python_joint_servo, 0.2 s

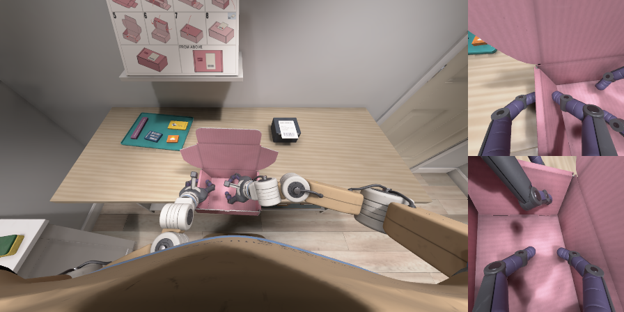R joints 34 19 -77 99 -26 -49 122, 335 22 865, 37 49 -78, 93 -25 28, 35, tips 0 -25 145, 0 26 147. L joints -2 15 -63 112 62 -50 83, 351 127 887, 73 -9 -68, -13 -99 -1, 20, tips 0 17 144, 0 -19 144. Torso joints 615. Base. Head 0 56. Camera 84 1 1472, 56 0 -83, 0 -100 0
right.servo_j([0.593, 0.330, -1.352, 1.731, -0.448, -0.859, 2.133])
right.gripper.move(0.035)
right.move_thumb(0.000, -0.025, 0.145)
right.move_index(0.000, 0.026, 0.147)
left.servo_j([-0.042, 0.255, -1.099, 1.952, 1.080, -0.875, 1.447])
left.gripper.move(0.020)
left.move_thumb(0.000, 0.017, 0.144)
left.move_index(0.000, -0.019, 0.144)
torso.move(0.615)
base.move(0.000, 0.000, 0.000)
head.move(0.002, 0.978)

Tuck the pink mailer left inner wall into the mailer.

right.servo_j([0.591, 0.328, -1.371, 1.716, -0.417, -0.862, 2.109])
right.gripper.move(0.046)
right.move_thumb(0.000, -0.037, 0.148)
left.servo_j([-0.040, 0.206, -1.083, 1.919, 1.123, -0.918, 1.420])
left.gripper.move(0.000)
left.move_thumb(0.000, 0.011, 0.142)
left.move_index(0.000, -0.002, 0.140)
